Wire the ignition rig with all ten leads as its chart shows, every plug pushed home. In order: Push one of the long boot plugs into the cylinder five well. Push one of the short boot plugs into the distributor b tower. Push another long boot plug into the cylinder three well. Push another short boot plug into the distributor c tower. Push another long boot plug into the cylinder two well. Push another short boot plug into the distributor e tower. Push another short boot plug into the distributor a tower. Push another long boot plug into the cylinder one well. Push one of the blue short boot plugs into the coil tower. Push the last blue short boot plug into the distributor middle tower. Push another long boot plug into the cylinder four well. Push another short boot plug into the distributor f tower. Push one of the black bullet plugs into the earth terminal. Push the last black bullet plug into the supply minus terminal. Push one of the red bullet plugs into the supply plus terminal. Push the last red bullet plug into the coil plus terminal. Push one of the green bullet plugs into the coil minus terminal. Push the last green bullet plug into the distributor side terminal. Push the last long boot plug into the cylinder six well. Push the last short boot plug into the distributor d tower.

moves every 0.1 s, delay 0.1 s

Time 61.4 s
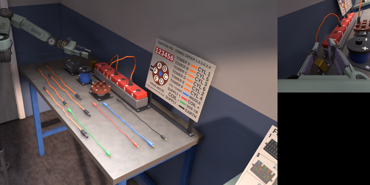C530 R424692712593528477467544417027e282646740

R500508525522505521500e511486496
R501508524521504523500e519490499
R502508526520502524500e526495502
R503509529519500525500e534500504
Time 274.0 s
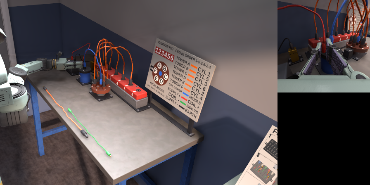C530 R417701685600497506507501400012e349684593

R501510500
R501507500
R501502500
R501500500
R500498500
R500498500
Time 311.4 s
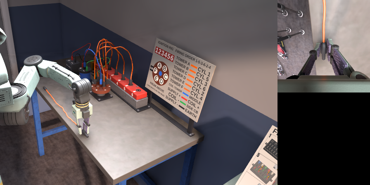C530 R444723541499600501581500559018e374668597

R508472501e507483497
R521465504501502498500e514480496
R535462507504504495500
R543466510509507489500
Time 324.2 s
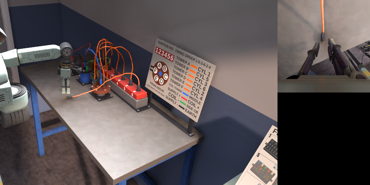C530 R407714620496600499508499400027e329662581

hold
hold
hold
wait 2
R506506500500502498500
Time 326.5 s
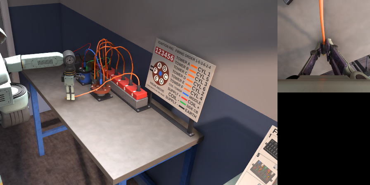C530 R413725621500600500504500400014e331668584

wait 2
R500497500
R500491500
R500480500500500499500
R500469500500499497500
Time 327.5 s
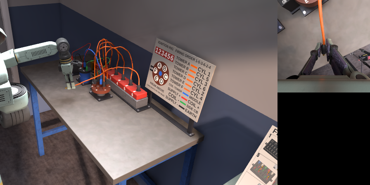C530 R416701621524597500515496401014e325664579

R527462491494489470500
R532468488493490469500
R536473486492490469500
R540476484491491470500
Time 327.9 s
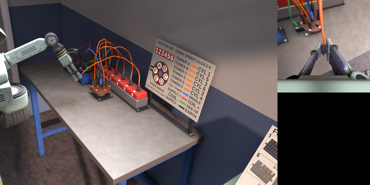C530 R428687616562579499525479405014e319676576

R543479482490492471500
R545481481490492472500
R548483479490490473500
R547485480490489476500
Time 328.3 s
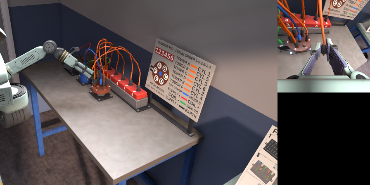C530 R447679609587550501525458413014e320690576

R545487480491488480500
R539489482494488485500e508500506
R532492483497489490500
R525495486498489494500
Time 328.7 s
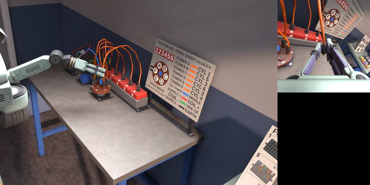C530 R463674602595530513528444422014e323691579

R520496488500489496500
R519497488503489498500
R517499490506487501500
R515500491509484503500
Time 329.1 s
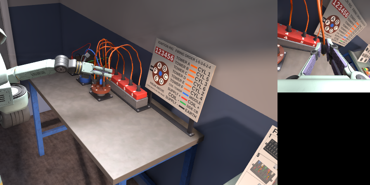C530 R471673598592527529539447425014e330686584

R511501493512481506500
R507502495515479508500
R501505497517479510500
R496507499517479510500e540462513
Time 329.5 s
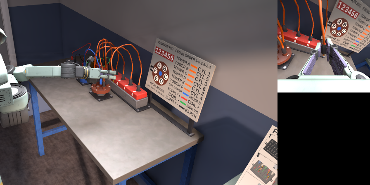C530 R474674596577527558564467431014e345678592

R491510502516478510500
R488512504514476510500e550463507
R484515507511474509500e551453501
R482515509509472508500e555441493
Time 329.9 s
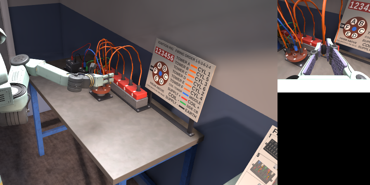C530 R470679597550521584587488451014e363662595

R481513510507472507500e554450490
R480513511504475507500e544468490
R472520520502482506500e512487495
R465527530501490504500e480500500
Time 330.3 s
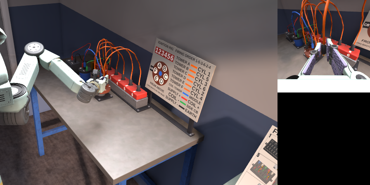C530 R461684602519517597598498481014e378647591

R468531540e464507502
R478529544e467508500
R492521540
R501512533499500500500
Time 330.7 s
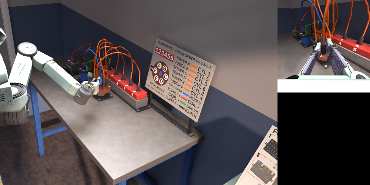C530 R451696619515517597599500485014e366650592

R504506524
R502504515
R502502509
R501501505
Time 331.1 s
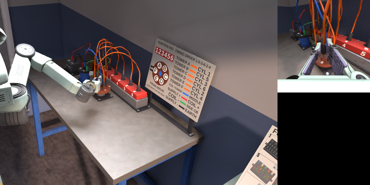C530 R452697626515517597599500485014e364652592

R501501502
hold
hold
R500500500
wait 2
R500502500
R499504500499500499500
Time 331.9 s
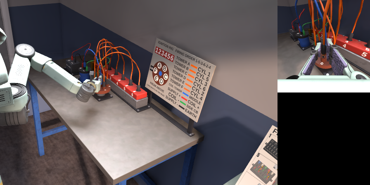C530 R452698627515517597599500485014e364652592

R499505500
R500506500
R500507500
R500507500
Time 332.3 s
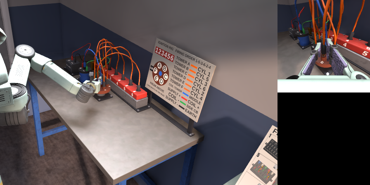C530 R452700627515518597599499485014e364654593

R501505500
hold
hold
R500507500
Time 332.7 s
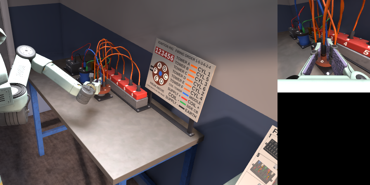C530 R452701627515517597599499485014e364654593

R500511500
R501513500
R501515500
hold
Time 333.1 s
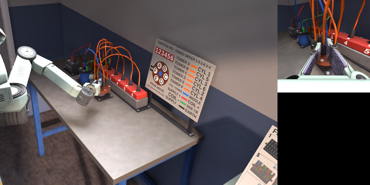C530 R452703627515516598599498485014e365656594

R501511500
hold
hold
R501506500
R501502500e498494498
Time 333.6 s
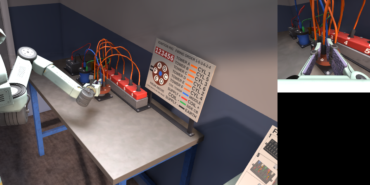C530 R452703627515516598599498485014e365656594

R501500500
R501498500
hold
hold
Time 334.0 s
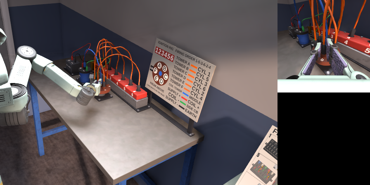C530 R452703627515518597599499485014e365655593

R500499499500500500510
R500499499500500500509
hold
R500501500
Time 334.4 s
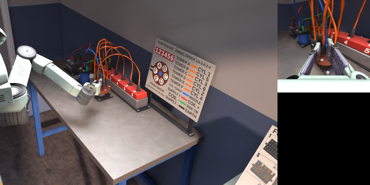C530 R452703627515518597599499485023e365654593

hold
hold
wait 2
R500497499
R499494496
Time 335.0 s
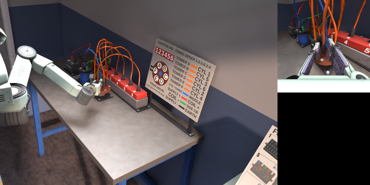C530 R452703627515518597599499485023e365654593

R498490488
R496488480
R496485467
R495484459
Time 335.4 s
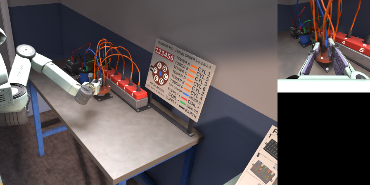C530 R451698618515519597599499485023e365652592

R497489470
hold
hold
hold
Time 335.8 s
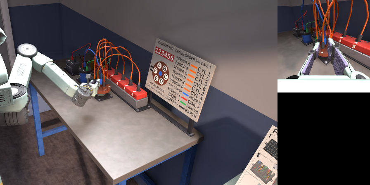C530 R450695611515519597599499485023e367651592

R511479510501499502540e505485495
R519461515502499504540e506476492
R512457498501501503540
R497467477499503501540
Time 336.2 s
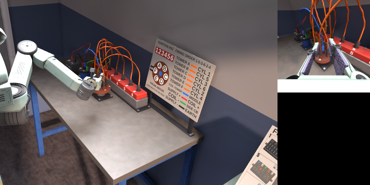C530 R455683613514518597599503486035e369644590

R485478475499502498536
R482488486499499496500
R487495493
R494498495
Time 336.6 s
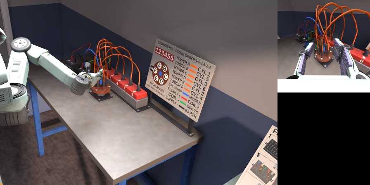C530 R449677606515519597599499485069e363642588

R498499497
R499500499
hold
hold
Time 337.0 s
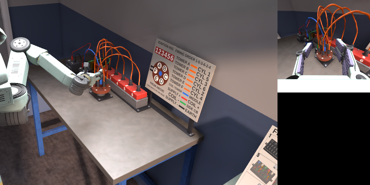C530 R449676605515519597599499485070e363642588

hold
hold
hold
hold
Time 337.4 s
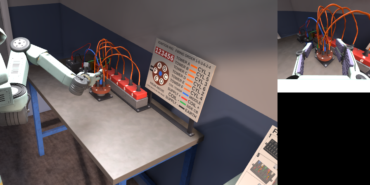C530 R449676605515519597599499485070e363642588

hold
hold
hold
hold
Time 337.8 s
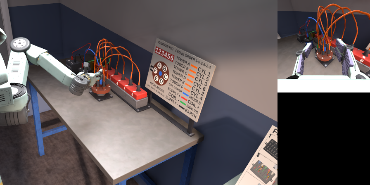C530 R449676605515519597599499485070e363642588

done
